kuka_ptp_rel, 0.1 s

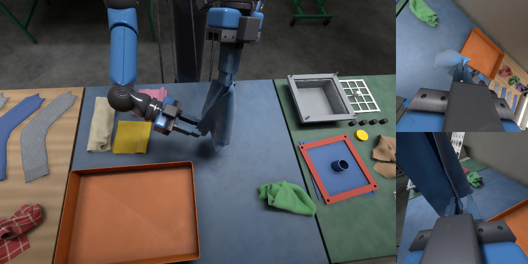R joints -7 7 79 72 -69 -87, 524 36 219, 24 92 -31, 97 -25 0, 25. L joints -24 8 136 -13 -110 46, 486 87 399, 57 -3 -82, 40 -86 31, 3. Torso joints 840. Base. Camera 738 10 704, -39 5 -92, 0 100 6

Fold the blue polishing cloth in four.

L: GRIP(4.7)
